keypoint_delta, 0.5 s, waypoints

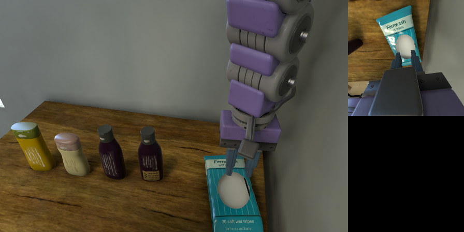R 123 384 331, -2 100 -1, 99 2 -12, 28. Camera 483, -1 61 80, 100 2 0

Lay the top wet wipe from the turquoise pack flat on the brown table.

R503565501502500496503499507
